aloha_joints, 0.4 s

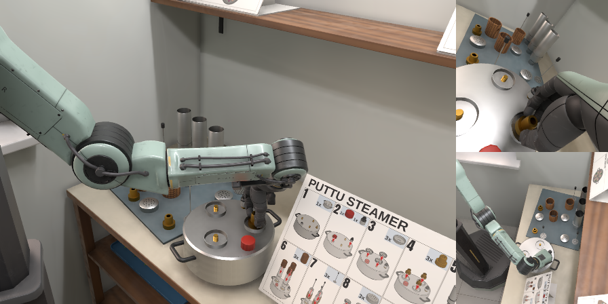R joints 105 34 58 37 -93 -90, 46 -593 135, 0 0 -100, 97 -23 0, 24, tips 19 35 149, 31 77 150, 8 78 149, -13 49 80. Torso joints 827. Base. Camera -641 -213 752, 80 -35 -49, -38 -92 3
[1.833, 0.602, 1.011, 0.642, -1.620, -1.571, 0.21, 0.019, 0.035, 0.149, 0.031, 0.077, 0.150, 0.008, 0.078, 0.149, -0.013, 0.049, 0.080, 0.827, 0.000, 0.000, 0.000]

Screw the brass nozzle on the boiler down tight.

[1.818, 0.716, 0.805, 0.619, -1.692, -1.822, 0.20, 0.019, 0.035, 0.149, 0.031, 0.077, 0.150, 0.008, 0.078, 0.149, -0.013, 0.049, 0.080, 0.827, 0.000, 0.000, 0.000]
